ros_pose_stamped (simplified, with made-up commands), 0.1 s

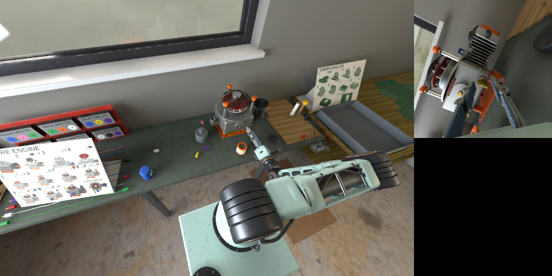R 435 -327 847, 100 -5 0, -3 -65 -76, 43. Base. Camera -10 111 1539, 57 -20 -79, -33 -94 0
pose: {position: {x: 0.4348, y: -0.3271, z: 0.8471}, orientation: {x: -0.636, y: 0.313, z: -0.648, w: 0.280}}
gripper: {position: 0.0426}
base: {forward: 0.0000, left: 0.0000, turn_left: 0.000}

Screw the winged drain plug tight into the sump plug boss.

pose: {position: {x: 0.4349, y: -0.3272, z: 0.8462}, orientation: {x: -0.687, y: 0.164, z: -0.696, w: 0.130}}
base: {forward: -0.0001, left: 0.0001, turn_left: 0.000}
